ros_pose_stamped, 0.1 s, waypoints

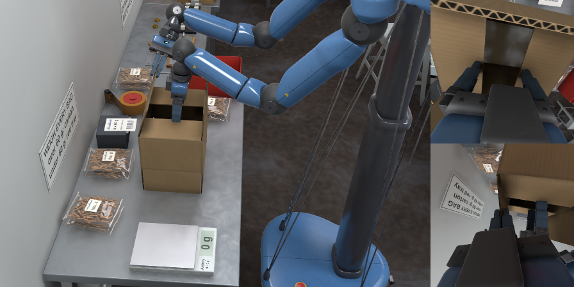R 673 -85 1116, 26 70 -66, -93 1 -36, 7. L 582 29 1053, 10 0 -100, 0 -100 0, 94. Base. Camera 389 1457 2112, 4 -76 -64, -100 -6 2
right_pose: {position: {x: 0.6726, y: -0.0845, z: 1.1160}, orientation: {x: -0.689, y: 0.597, z: 0.146, w: 0.384}}
right_gripper: {position: 0.0073}
left_pose: {position: {x: 0.5822, y: 0.0292, z: 1.0531}, orientation: {x: 0.999, y: -0.002, z: 0.050, w: 0.001}}
left_gripper: {position: 0.0940}
base: {forward: 0.0000, left: 0.0000, turn_left: 0.000}

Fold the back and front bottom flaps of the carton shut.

right_pose: {position: {x: 0.6491, y: -0.0830, z: 1.1007}, orientation: {x: -0.705, y: 0.522, z: 0.024, w: 0.480}}
right_gripper: {position: 0.0010}
left_pose: {position: {x: 0.5828, y: 0.0292, z: 1.0560}, orientation: {x: 0.999, y: -0.002, z: 0.054, w: -0.002}}
base: {forward: 0.0003, left: -0.0003, turn_left: 0.000}
